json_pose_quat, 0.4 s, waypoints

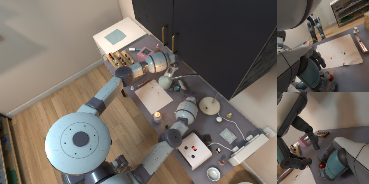R 826 328 15, -58 68 -45, 76 65 -1, 15, tips 23 34 154, 23 83 155, 9 56 79. L 820 335 83, 0 0 -100, 92 39 0, 34, tips 21 -31 153, 33 -86 154, 9 -85 154. Base. Camera 316 -329 1339, 17 50 -85, 83 -54 -16
{"right": {"position": [0.826, 0.328, 0.015], "rotation": [0.479, -0.360, -0.770, -0.218], "gripper": 0.015, "thumb": [0.023, 0.034, 0.154], "index": [0.023, 0.083, 0.155], "middle": [0.009, 0.056, 0.079]}, "left": {"position": [0.820, 0.335, 0.083], "rotation": [0.001, 0.554, 0.833, 0.000], "gripper": 0.034, "thumb": [0.021, -0.031, 0.153], "index": [0.033, -0.086, 0.154], "middle": [0.009, -0.085, 0.154]}, "base": [0.000, 0.000, 0.000]}

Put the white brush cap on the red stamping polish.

{"right": {"position": [0.826, 0.328, 0.014], "gripper": 0.028, "thumb": [0.022, 0.025, 0.154], "index": [0.022, 0.091, 0.155], "middle": [0.008, 0.055, 0.088]}, "left": {"gripper": 0.035, "thumb": [0.021, -0.030, 0.153]}}
